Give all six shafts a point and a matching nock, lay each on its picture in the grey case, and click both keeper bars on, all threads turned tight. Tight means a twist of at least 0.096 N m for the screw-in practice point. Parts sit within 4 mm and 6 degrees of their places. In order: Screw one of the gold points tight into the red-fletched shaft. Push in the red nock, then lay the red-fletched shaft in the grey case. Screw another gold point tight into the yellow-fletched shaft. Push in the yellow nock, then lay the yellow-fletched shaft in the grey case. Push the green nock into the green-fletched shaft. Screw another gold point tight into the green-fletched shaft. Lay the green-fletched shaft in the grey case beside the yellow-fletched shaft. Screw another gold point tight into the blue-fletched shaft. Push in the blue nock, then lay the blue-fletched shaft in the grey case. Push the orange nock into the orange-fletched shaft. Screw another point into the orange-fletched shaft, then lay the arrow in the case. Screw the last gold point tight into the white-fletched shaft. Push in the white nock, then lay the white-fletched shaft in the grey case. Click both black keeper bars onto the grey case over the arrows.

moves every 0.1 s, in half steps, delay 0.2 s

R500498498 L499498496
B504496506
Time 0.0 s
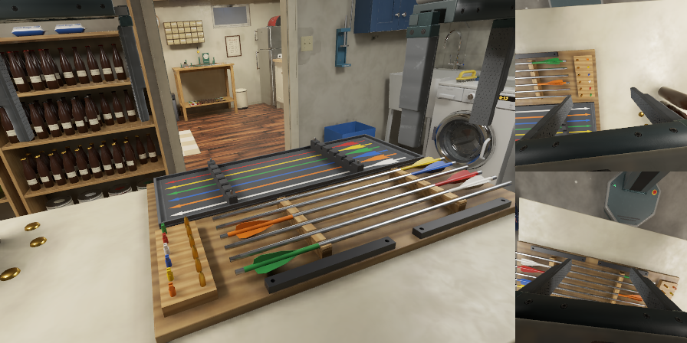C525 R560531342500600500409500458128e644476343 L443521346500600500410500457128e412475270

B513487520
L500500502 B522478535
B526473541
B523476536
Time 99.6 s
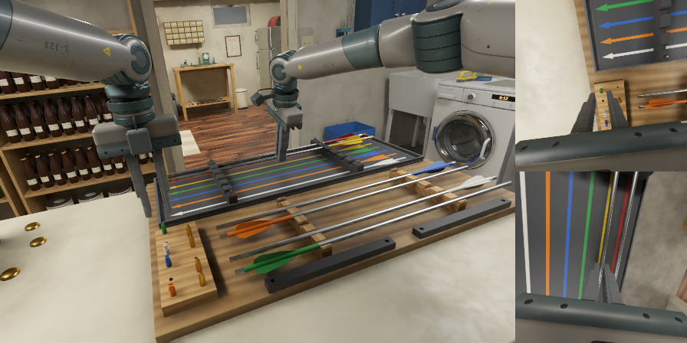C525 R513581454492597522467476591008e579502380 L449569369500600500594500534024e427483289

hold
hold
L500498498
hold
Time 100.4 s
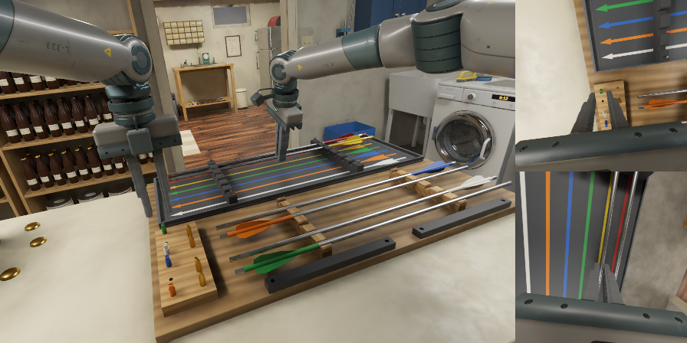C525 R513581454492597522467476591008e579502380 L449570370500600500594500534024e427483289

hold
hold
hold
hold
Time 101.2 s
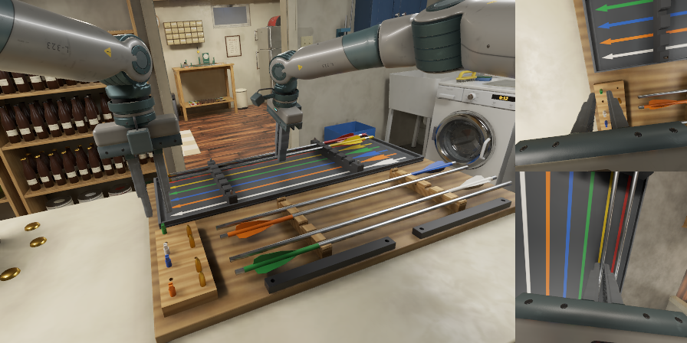C525 R513581454492597522467477591008e580502380 L449570370500600500594500534024e427483289

hold
R499494496
R501490494
R502482492
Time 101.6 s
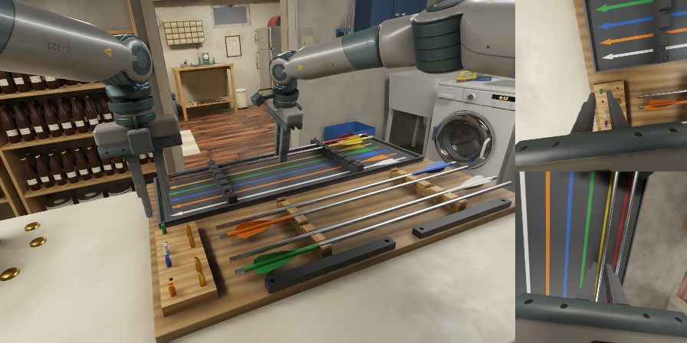C525 R513582454492597522467477591018e580502380 L449570370500600500594500534024e427483289

R505464489
R509446482500500498505
R517434463
R529436439496500499500
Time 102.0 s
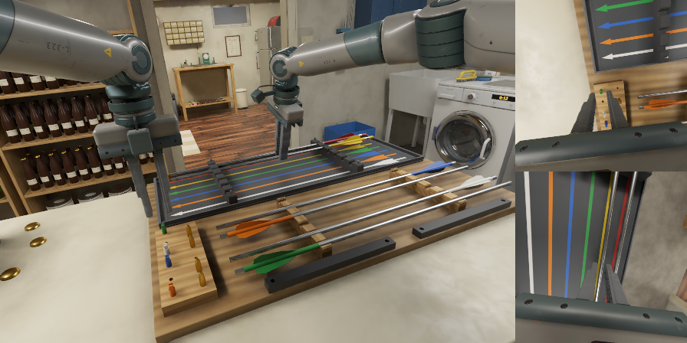C525 R514578453492597522467477591018e581501380 L449570370500600500594500534024e427483289

R547448411492500498500
R561462387490500498500
R569476371489500495500
R573484363489500495500e602470488
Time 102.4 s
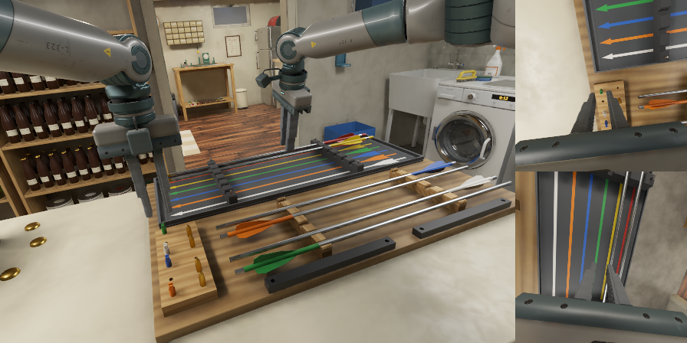C525 R519569443493598520466478592023e591493380 L449570370500600500594500534024e427483289

R573490361487500495500e596478485
R576494360486500497500e593482482
R576498360486500497500
R576500360487500495500
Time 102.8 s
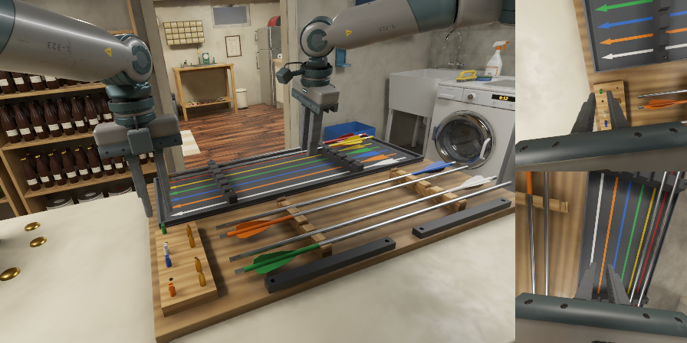C525 R531566422495599516466484593023e610487378 L449570370500600500594500534024e427483289

R574504359487500495500
R574508359487500495500e576502477
R573512361487500495500
R573514363487500495500
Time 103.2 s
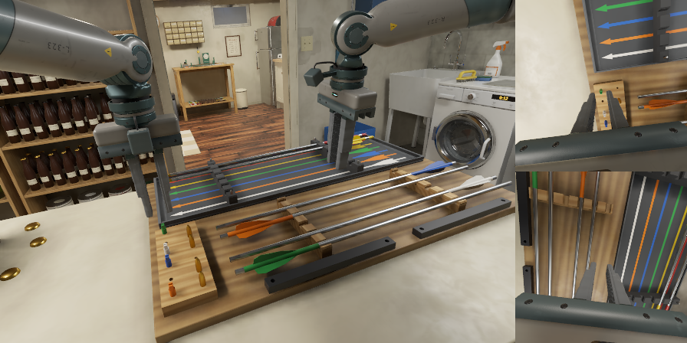C525 R543567399497599510466490593023e626485374 L449570370500600500594500534024e427483289

R570518367487500495500
R565518378489500495500e557516479
R553514402490500498500e542512481
R537510427492500498500
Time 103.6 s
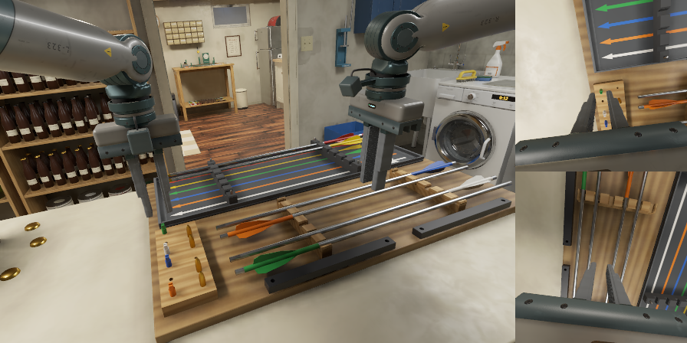C525 R555569378499600504466496594023e638487370 L449570370500600500594500534024e427483289

R521506456
hold
hold
hold
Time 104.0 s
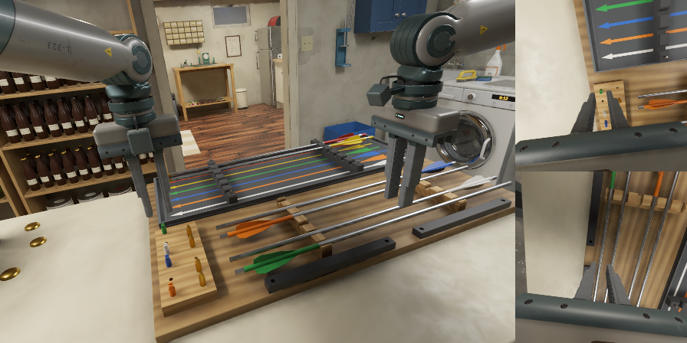C525 R561571367499600501466499594023e645489367 L449570370500600500594500534024e427483289

hold
R499508498 L501508496
R499520498 L501518496
R499538498 L499538496
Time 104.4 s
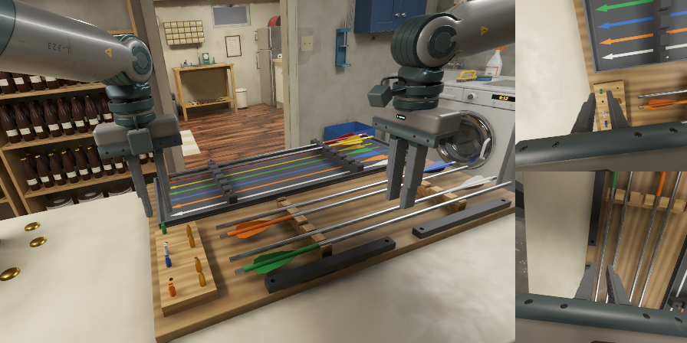C525 R561571366500600500466500594023e645489367 L449570370500600500594500534024e427483289

R500550498499500498500 L499548496
R500550498 L499550496
R500544498 L501542496
R499530498 L501528496502500500500
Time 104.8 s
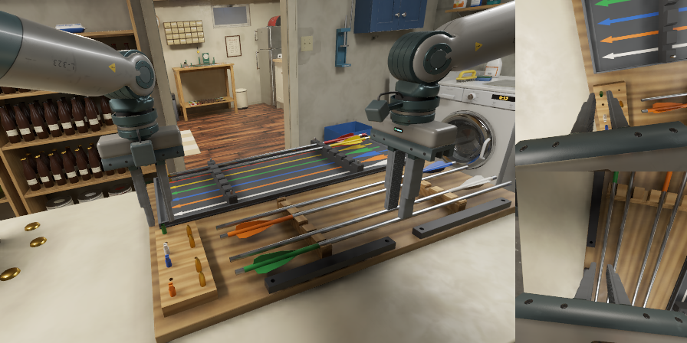C525 R561578367501600499466501594023e644491368 L449576370500600500594500534024e427486290

R499518496 L500516498
L499508496
R499502496502500500477 L499504496500500500476
hold
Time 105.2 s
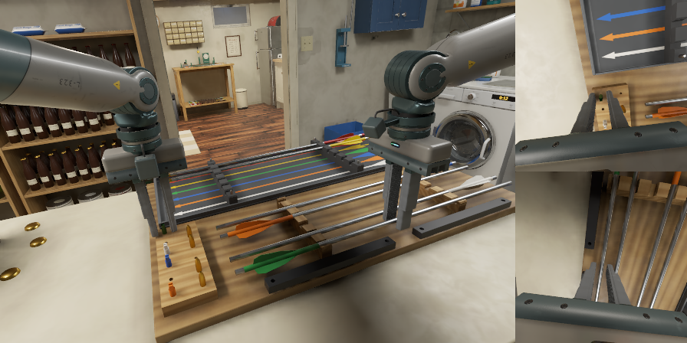C525 R561583367501600499466501594023e643494369 L449581370500600500594500534024e426489290

R500498498
hold
hold
hold
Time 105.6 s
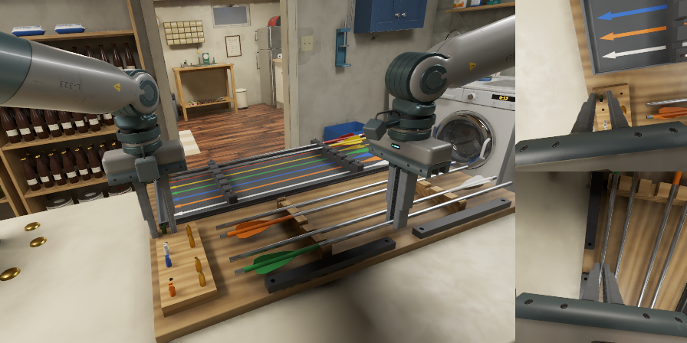C525 R561583367501600500466501594008e643494369 L449581370500600500594500534010e426490290

L500496498
R499492498 L500492498
R499484498 L500482498
R499466498e499482498 L501464496503500497500
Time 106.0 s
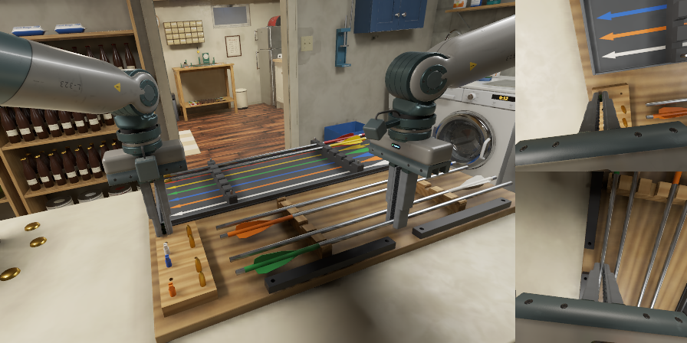C525 R561583367501600500466501594008e643494369 L449581370500600500594500534007e426490291

R500450498e501474494 L506446493504500491500
R503430503e509470490 L520428486510500476500
R506418508e511472488 L534414479514500460500
R508410516e516468485 L550408473521500439500
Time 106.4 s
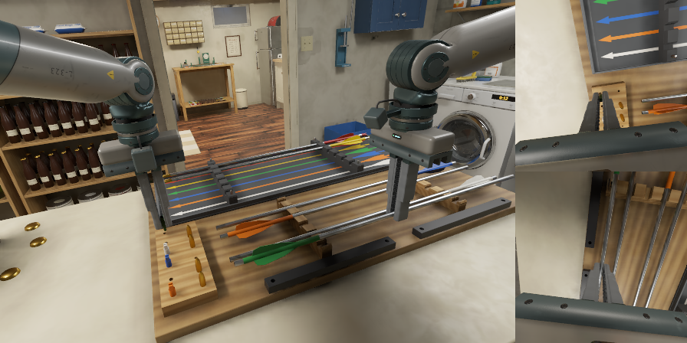C525 R561578367500600500466500594008e643492368 L450576369503600501594497534007e425487289

R513408524 L561404470527500424500
R515408530 L566400467529502414500
R517410531 L566394465533502409500
R517412533 L567390463533500407500
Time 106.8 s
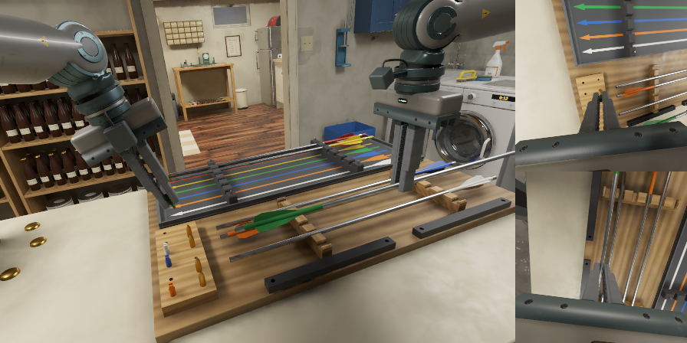C525 R563564370500600500466500594008e647487365 L458561366535593513587463532007e414487277

R519412533 L565388462533500407500
R519410533e502472490 L561386461533500407500
R519410533e500468490 L557386460533500409500
R519410533e496470493 L554390464532500413500
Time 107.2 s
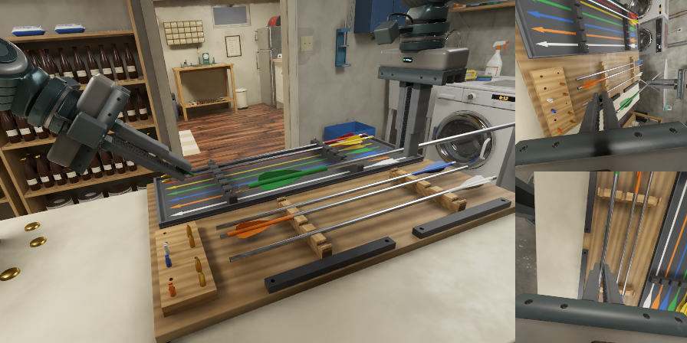C525 R566549376500600500466500594008e649484363 L470543360575561527557421520007e400502260

R517412533e496470493 L553400468527500422500
R517414531 L552422480521500439500
R518420529 L552446490515500456500
R515434524 L548470499
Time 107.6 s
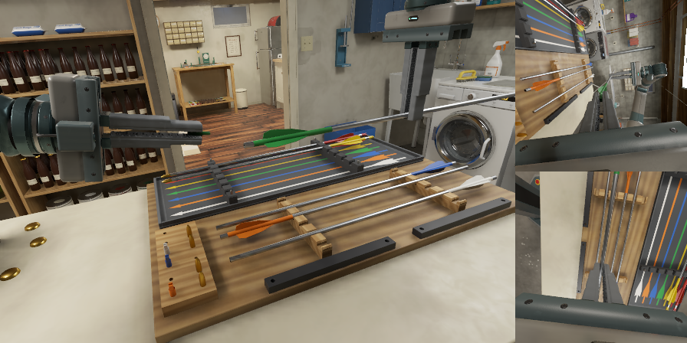C525 R569534382500600499466501594008e650479361 L479526355593516534515401505007e395522250

R510454517 L538486505
R504472507
L510496500500500498500
R500492498
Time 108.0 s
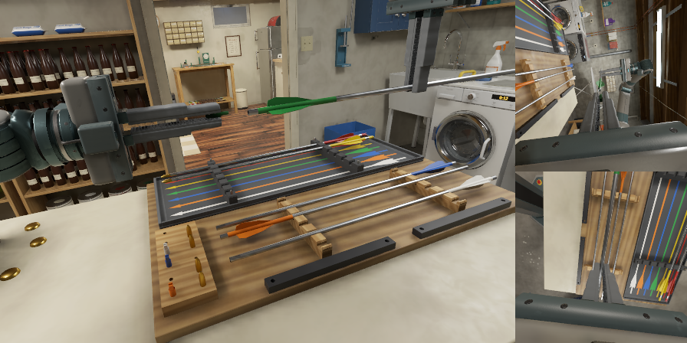C525 R571525386501600499466501594008e650476360 L486521355594501534501400500007e397532251

L501498496
hold
hold
L504498501
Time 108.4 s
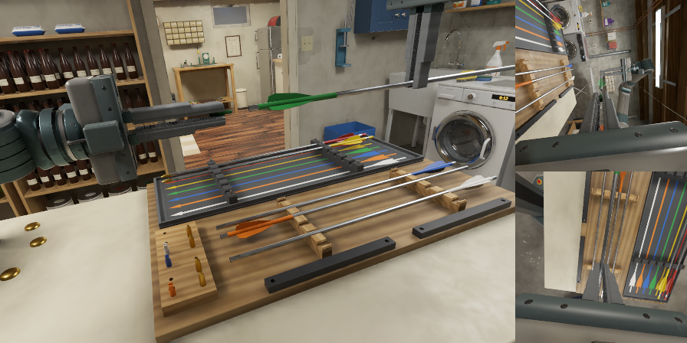C525 R571523387501600500466501594008e649475360 L487521355594500534500400500007e398533251

L510498502
L517498506
L524500510e509498521
L527500509e509496521
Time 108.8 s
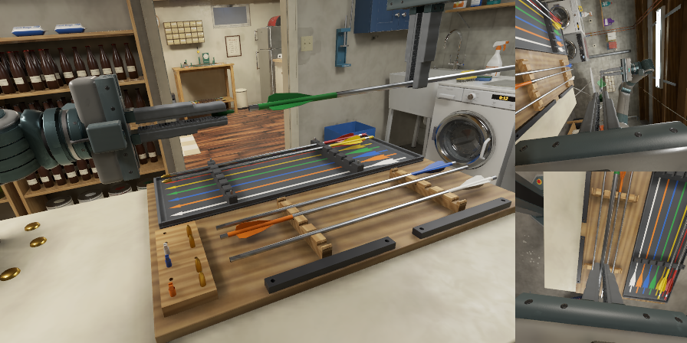C525 R571523387501600500466501594008e649475360 L488521356594500534500400500007e398533252

L529500509
L525498506
L523498506
L521498505
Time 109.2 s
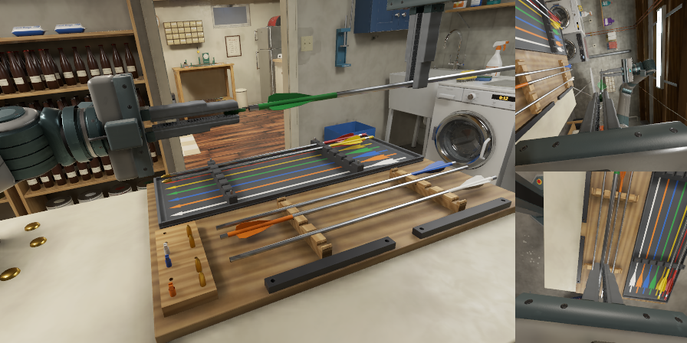C525 R571523387501600500466501594008e649475360 L492521358594501534500400500007e399532255

L523498506
L523498506
L524498504
R495498495 L522498503
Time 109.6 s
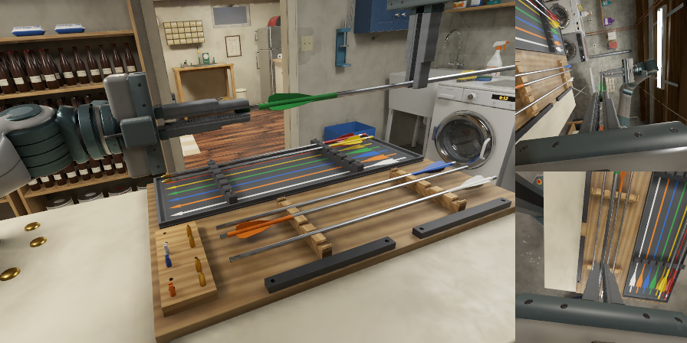C525 R571523387501600500466501594008e649475360 L496521359594501534500400500007e401532257

R493498494500500502500
L509498496
L500498492
L494498490
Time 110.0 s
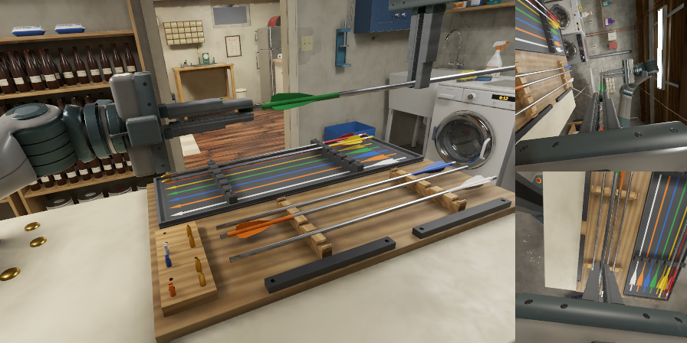C525 R572524387502600500466501594008e650475360 L497521360594501535501400500007e401532258

R491496494 L490498491
L489498493
L493498494
hold
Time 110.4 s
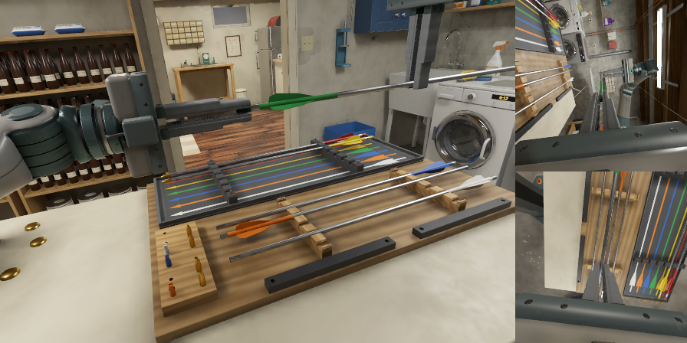C525 R571524387501600500466501594008e649475360 L496521359594500534500400500007e401532258

hold
L497500495500500500512
hold
R504496499 L491498494
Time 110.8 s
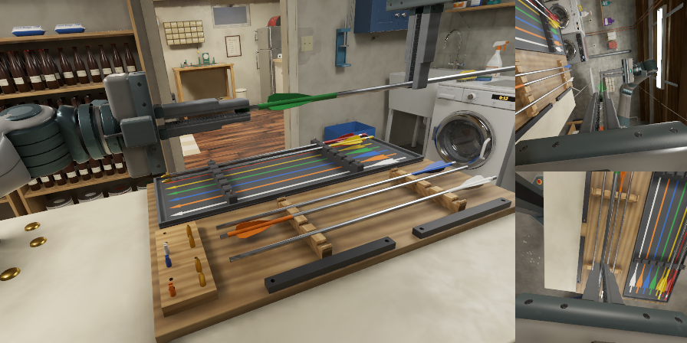C525 R571524387501600500466501594008e649475360 L496521359594500534500400500008e401532257

R510498500500502500500 L486498490500500502505
R516498502500510500500 L471508483497500512500
R520498503500522498500 L460522472492500525500
R518496502500544498500 L452546459484500550500
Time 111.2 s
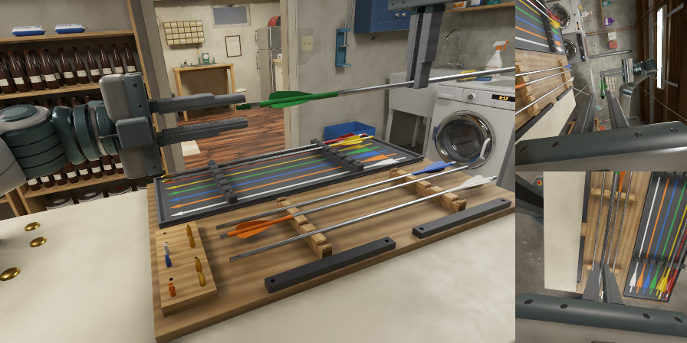C525 R572524387500600499466501594008e650475360 L494522358594501534501400501024e400532257

R512496501500564498500e503492495 L451568449474500574500
R504496499502584500500e499488496 L450590442466500595500e490328489
R500498498502596500500 L449606440462500606500e510318511
R497498497502602500500 L449616440460498614500e536320538
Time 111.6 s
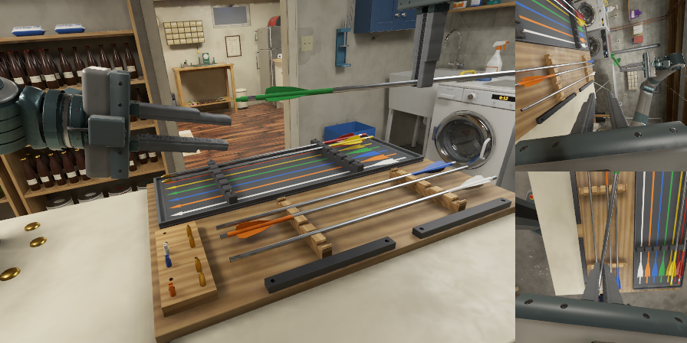C525 R575523388501600499492501600008e652476359 L487530352589531532529405510024e396518252

R497498497500604500500 L451620441459498616500e564324567
R495496497500606500500 L454624443460498614500e590340594
R495496495500606500500 L457622448461500608500
R495498495500606500500 L465616456467500591500
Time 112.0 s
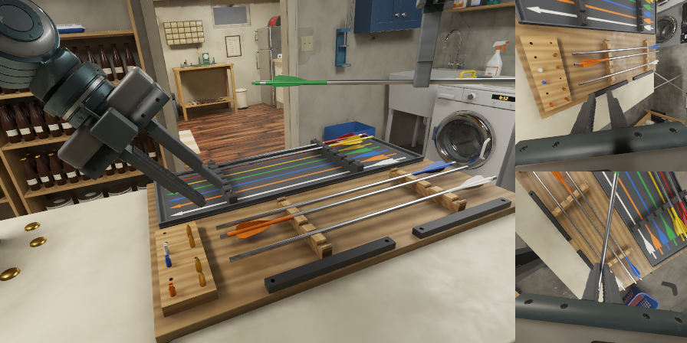C525 R574523388500600500549500587008e652474358 L480550342552583519578444528024e399489255

R495498495500606500500e493482496 L475608467477500570500
R493496494500606498500 L485596478485500544500
R491496494502606499500 L493582486
R491494494502606499500 L496564491
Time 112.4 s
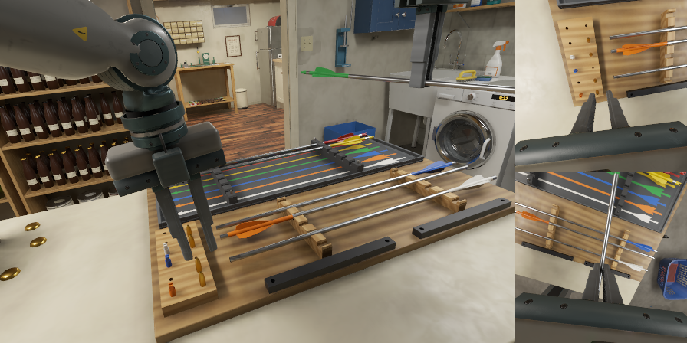C525 R574524388500600499590500543008e651471357 L475569336506600502594493534024e416472273

R493496494502606499500e493482496 L499546494
R495496495500606500500e493480494 L503530497
R497498495500608500500 L502518499
R495498495500608500500
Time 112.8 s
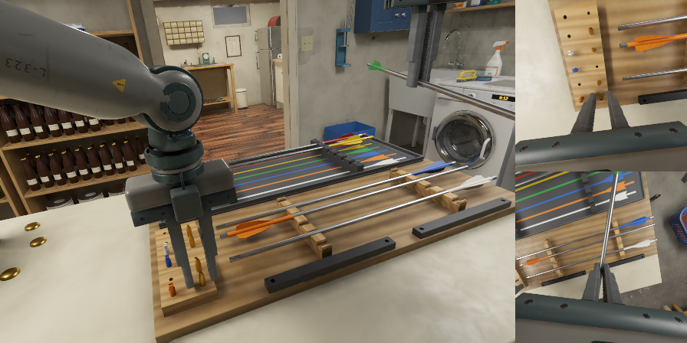C525 R572523387501600500599499484008e650468356 L474580335501600500594499535024e420475279

R495496495500606498500
R495496495500600498500e491496504 L499500496
R495496495500590498500
R495498495500572500500
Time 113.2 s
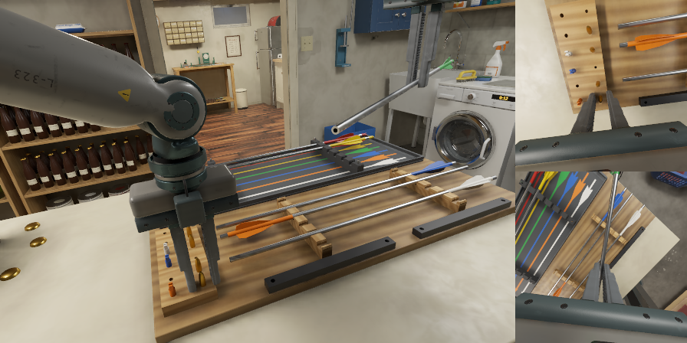C525 R572523387501600499571499429008e650465355 L474581335500600500594500534024e420477280

R497498495500552500500
R499498496500530500500
hold
hold
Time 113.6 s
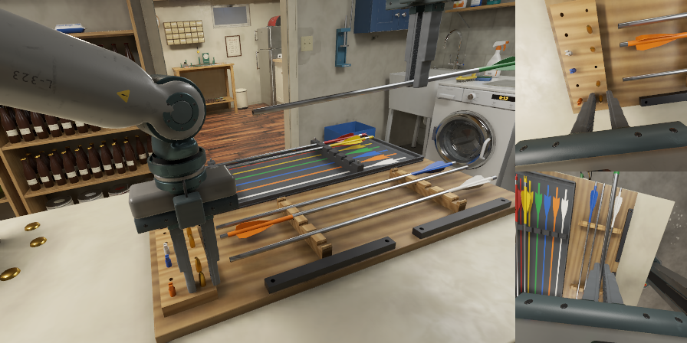C525 R571523387501600499538499407008e649465355 L474582335501600500594499534024e420477280

hold
hold
L499498496
L497496495
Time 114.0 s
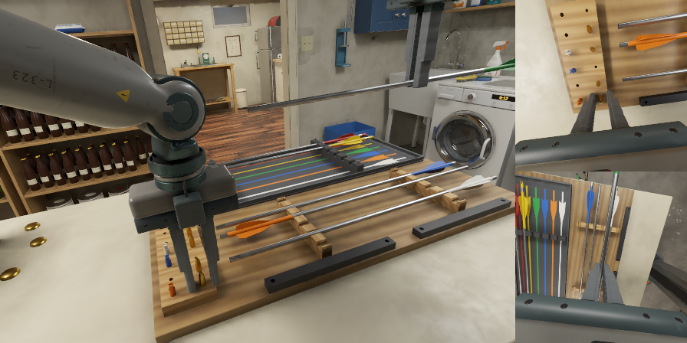C525 R571523387501600499534499406008e649465355 L474582335501600500594499534024e420477280

hold
L499496498500500500476
hold
hold
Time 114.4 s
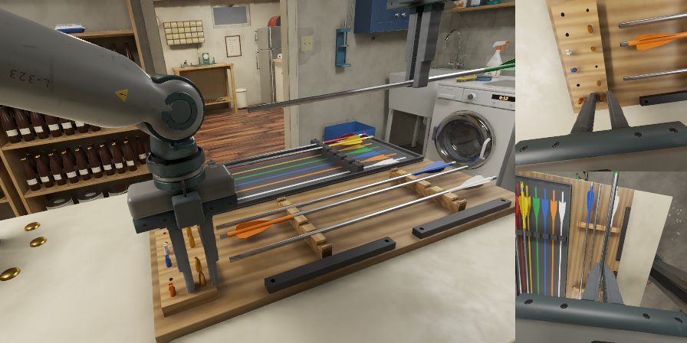C525 R571523387501600499534499406008e649465355 L474581335501600500594499534022e420477280

hold
L499498496
L499492496
L499484496
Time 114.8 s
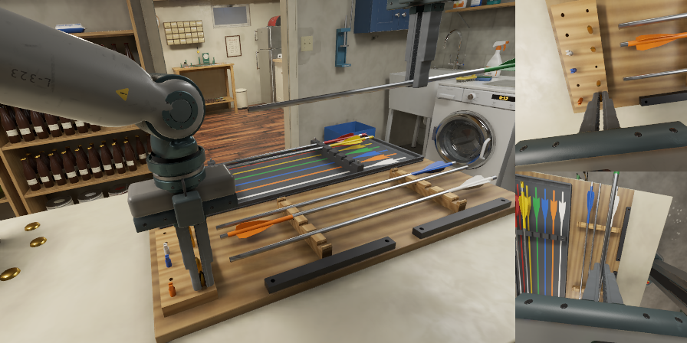C525 R571523387501600499535499406008e649465355 L474581335501600500594500534007e420477280

L500466498500494498500
L502448500501484494500e496474483
L503436505502460484500e485474470
L506432508500436473500
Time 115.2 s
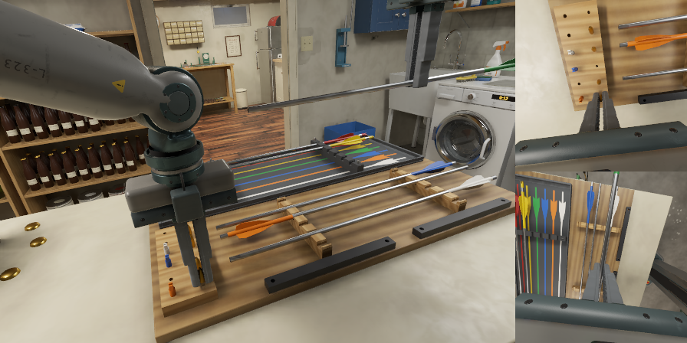C525 R571523387501600499535499406008e649465355 L474578335501600500593499536007e420476279

L507434512497408460500
L508440516493388451500
L510442519487378443500
L511442521478376439500
